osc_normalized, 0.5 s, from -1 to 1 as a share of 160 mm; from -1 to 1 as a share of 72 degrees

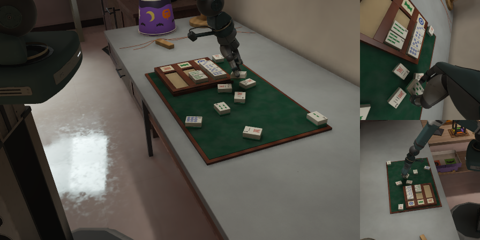R 596 233 956, 33 -43 -84, 26 90 -35, 17, tips 15 24 124, 15 69 125, 7 44 64. Base. Camera 489 -762 1412, -7 84 -53, 100 5 -6

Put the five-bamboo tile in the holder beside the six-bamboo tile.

[-0.597, 0.538, -0.001, -0.059, -0.030, 0.310, 0.95, 0.000, 0.008, 0.000, 0.001, -0.019, -0.004, 0.000, 0.002, -0.007, 0.000, 0.000, 0.000]
